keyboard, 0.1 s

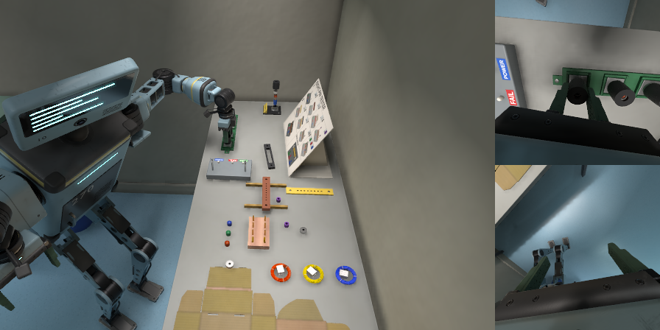R -496 706 409, 0 100 0, -45 0 -89, 110. L -98 930 1280, 1 100 1, 20 -1 98, 33. Base. Camera 983, 0 65 76, 100 0 0

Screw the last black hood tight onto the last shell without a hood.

L> q12 z15
